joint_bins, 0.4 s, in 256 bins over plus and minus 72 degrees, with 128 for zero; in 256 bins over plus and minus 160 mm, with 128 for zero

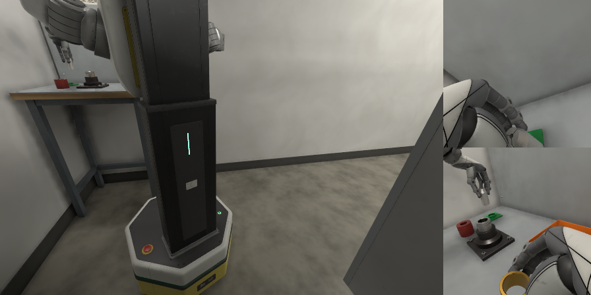R joints 78 60 -67 126 -122 44 -77, 498 21 969, -12 69 -72, 99 17 0, 33, tips 15 27 134, 26 75 135, 7 77 135, -11 47 60. L joints 117 61 -124 89 93 -37 51, 792 313 1025, 1 0 -100, -100 2 -1, 22, tips 16 -32 134, 26 -70 136, 6 -71 135, -11 -64 131. Torso joints 614. Base. Camera -693 218 1022, 74 -51 -43, -56 -83 1

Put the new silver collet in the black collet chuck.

128 128 128 128 128 128 128 44 128 128 128 128 128 128 128 128 128 128 128 128 138 140 131 166 103 116 163 19 128 131 130 128 127 129 128 127 129 128 128 128 129 128 128 128
